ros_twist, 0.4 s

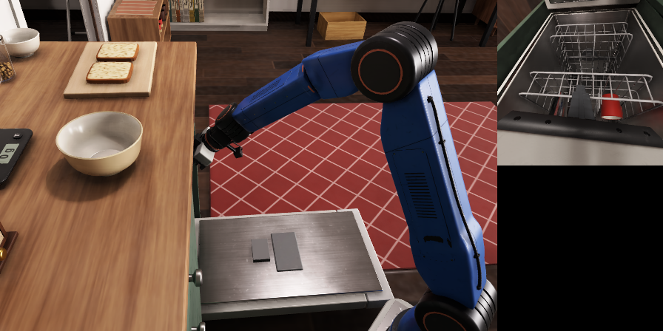R 1097 25 579, 55 37 -74, -56 83 0, 0. Camera 344 615 1398, 48 -60 -64, -76 -64 4

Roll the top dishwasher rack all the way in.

twist: {linear: {x: 0.013, y: 0.013, z: 0.000}, angular: {x: 0.00, y: 0.00, z: 0.00}}
gripper: {position: 0.000}
